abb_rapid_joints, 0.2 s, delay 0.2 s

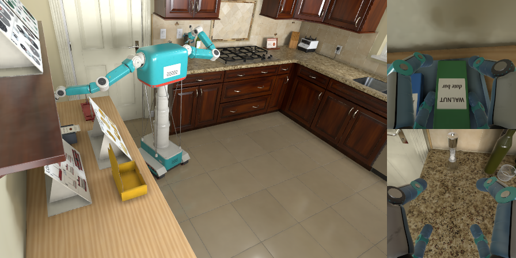R joints -41 68 84 131 -91 81 -24, 276 -559 358, 79 -14 -60, -54 -62 -57, 89, tips 0 -51 123, 52 0 123, 0 52 123, -52 0 123. L joints -6 63 43 38 -140 37 -37, 181 995 45, 27 73 -63, 82 16 54, 68, tips 0 39 123, 42 0 124, 0 -42 124, -43 0 124. Torso joints 478. Base. Camera -1666 1384 1029, 55 -63 -55, -71 -70 9
T_ROB_R: MoveAbsJ [-41.4,68.1,84.1,130.6,-91.4,81.3,-23.8], vmax, fine, tool0;
T_ROB_R: g_MoveTo 89.4;
T_ROB_R: Set_thumb [0.0,-51.3,122.8];
T_ROB_R: Set_index [51.5,0.0,123.0];
T_ROB_R: Set_middle [0.0,51.5,123.0];
T_ROB_R: Set_ring [-51.5,0.0,123.0];
T_ROB_L: MoveAbsJ [-5.6,62.9,42.5,37.8,-139.8,36.8,-37.5], vmax, fine, tool0;
T_ROB_L: g_MoveTo 67.8;
T_ROB_L: Set_thumb [0.0,39.4,123.2];
T_ROB_L: Set_index [41.7,0.0,123.6];
T_ROB_L: Set_middle [0.0,-41.9,123.7];
T_ROB_L: Set_ring [-43.2,0.0,123.7];
Set_torso [478.0];
Set_base [0.0,0.0,0.0];

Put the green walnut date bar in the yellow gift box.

T_ROB_R: MoveAbsJ [-41.4,68.1,84.1,130.6,-91.4,81.3,-23.7], vmax, fine, tool0;
T_ROB_R: g_MoveTo 89.5;
T_ROB_R: Set_thumb [0.0,-52.3,123.4];
T_ROB_R: Set_index [51.8,0.0,122.6];
T_ROB_R: Set_middle [0.0,51.8,122.6];
T_ROB_R: Set_ring [-51.8,0.0,122.6];
T_ROB_L: MoveAbsJ [-4.8,62.9,42.0,36.5,-139.7,36.1,-38.1], vmax, fine, tool0;
T_ROB_L: g_MoveTo 50.4;
T_ROB_L: Set_thumb [0.0,31.1,122.0];
T_ROB_L: Set_index [28.4,0.0,121.5];
T_ROB_L: Set_middle [0.0,-28.4,121.2];
T_ROB_L: Set_ring [-30.6,0.0,121.1];
